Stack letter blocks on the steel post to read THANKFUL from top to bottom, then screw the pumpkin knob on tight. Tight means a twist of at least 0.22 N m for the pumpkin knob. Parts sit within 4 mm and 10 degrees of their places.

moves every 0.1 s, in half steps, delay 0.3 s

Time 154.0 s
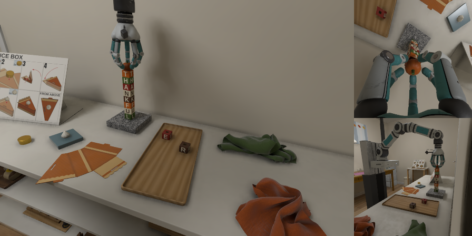C527 R449541440500600500415500552044t500470646i529490646m518524647r483524646l471490646e415449348

R502498498500396500500l499500500
R502498498500396500500t500504500i496501500m497497500r502497500l503501500
R499498496500396500500m497496500r503496500
R499498496502422500500t500504500i496502500m497496500
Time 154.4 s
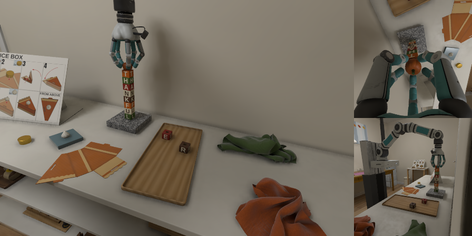C527 R449541440500600500403500478044t500470646i529490646m518524647r483524646l471490646e415450348

R500498498502464500500t500504500i495502500m497496500r503496500l504501500
Rt500504500m497496500r503496500
Rt500499500i499500500m500499500r500499500l504501501
Rm500500499l504502500
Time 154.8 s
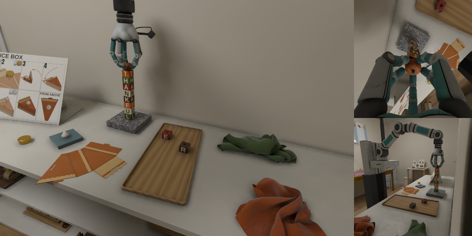C527 R449541440500600500428500430035t500474647i525492647m515521647r485521647l474491646e415449348

R502500498500528500500t500502499i497501499m498497499r502498499l500501500
R502500498500568500500t500509497i488504495m492489495r508490495l509503495
R502500498500596500500t500514494i481506490m488484490r511484490l516505491
R500500498500604500500t500514494i481507490m487483489r512482489l518505490
R500500498500604500500t500515493i479507489m486482488r513481488l519506490
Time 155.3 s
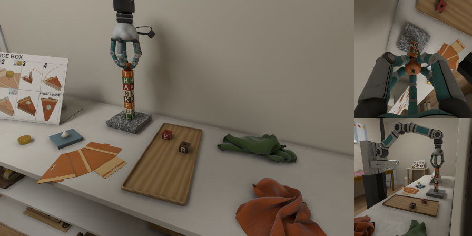C527 R449541440500600500419500442035t500475646i524492647m515520647r486520647l476493647e415449348

R502500498500604500500t500516492i477508487m485480487r514480487l521507488
R502500498500606500500t500517491i476508486m485479486r515480486l522507487
R500500498500606500500
R500500498502604500500
